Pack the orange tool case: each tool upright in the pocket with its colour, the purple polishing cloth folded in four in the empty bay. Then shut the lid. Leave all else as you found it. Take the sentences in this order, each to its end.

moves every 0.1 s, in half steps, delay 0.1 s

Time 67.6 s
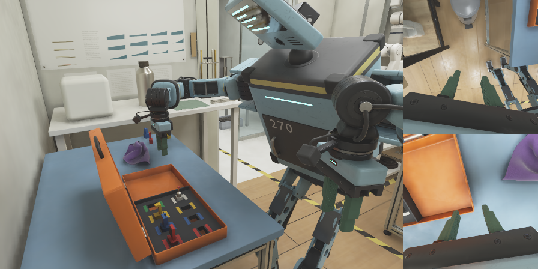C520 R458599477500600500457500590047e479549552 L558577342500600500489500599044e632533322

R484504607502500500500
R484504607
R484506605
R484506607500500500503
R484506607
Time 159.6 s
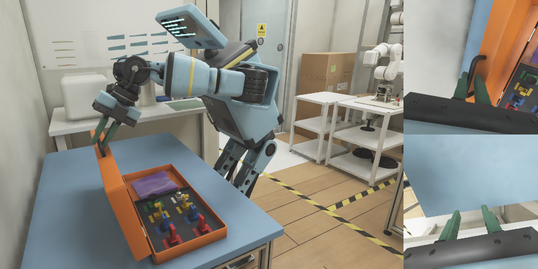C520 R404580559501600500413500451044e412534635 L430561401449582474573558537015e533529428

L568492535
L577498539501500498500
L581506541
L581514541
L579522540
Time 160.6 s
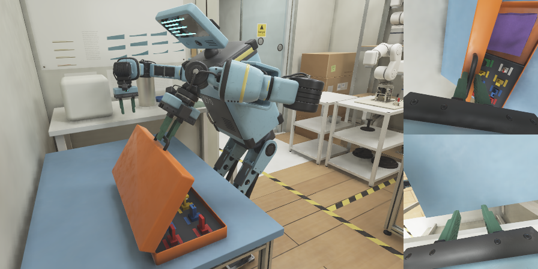C520 R404580559501600500413500451044e412534635 L470568422449582474573558538015e572536427

L561560531
L555566529
L550570526
L545572522e546518525
L539578521e540518524
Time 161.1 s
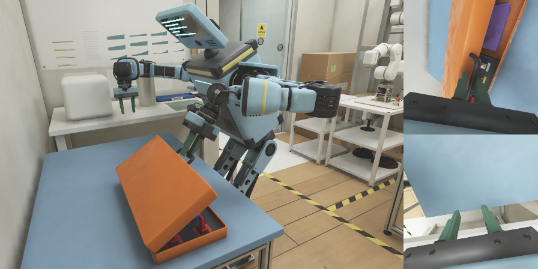C520 R404580559500600500413500451044e412534635 L486586429449582474573557538015e589542433

L534580518e530514520
L524570514e517506514
L516560508e507504507
L509548504
L508540503
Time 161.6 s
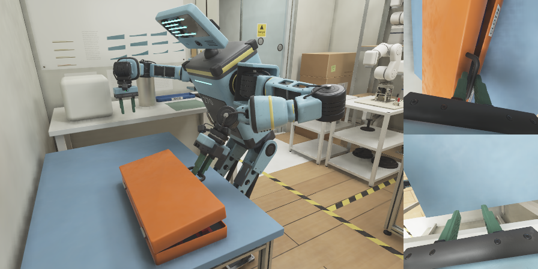C520 R404580559500600500413500451044e412534635 L493605433449582474573557538015e596545437

L504530501
L503522502
L502516501
L500510500
L500506500
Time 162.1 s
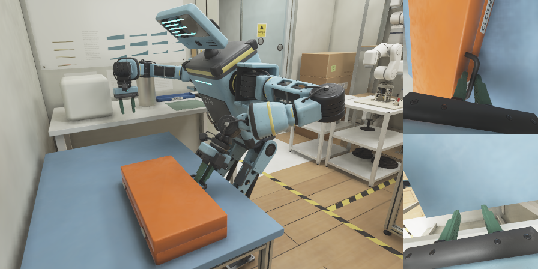C520 R404580559500600500413500451044e412534635 L494611434449582474573557538015e595545437

L500508500500500500513
L502502501
L505492503501500498515
L513474506502500494500
L516458508506500487505
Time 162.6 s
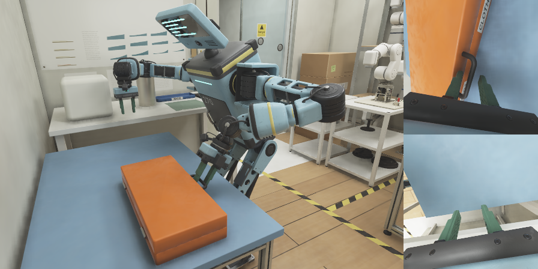C520 R404580559500600500413500451044e412534635 L495611434450583475574556538034e596545437

L516448508512498479500
L511438505514500471505
L503432502516500468500
L497432501516500468505
L496432499516500468500
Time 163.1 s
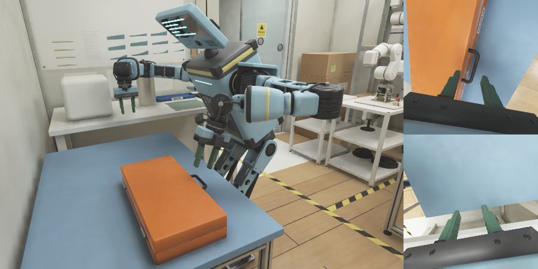C520 R404580559500600500413500451044e412534635 L498595435470594485584533544049e592543435

L497434501515502469500
L497446501514500476500
L498462499509500482500
L500480500504500491500
L500494500
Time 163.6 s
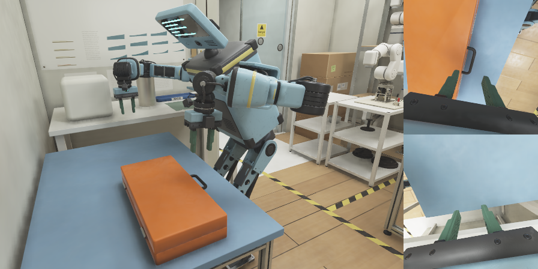C520 R404580559500600500413500451044e412534635 L497582435492600496589509546048e578539429

hold
hold
L500500500
hold
hold
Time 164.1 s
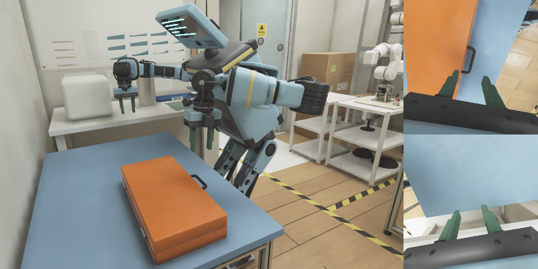C520 R404580559500600500413500451044e412534635 L497581435492600496589509546048e577538429

hold
hold
hold
hold
hold
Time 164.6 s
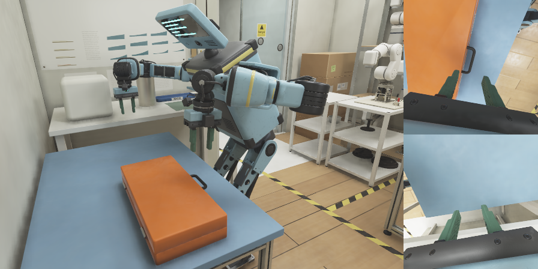C520 R404580559500600500413500451044e412534635 L497581435492600496589509546048e577538429

done
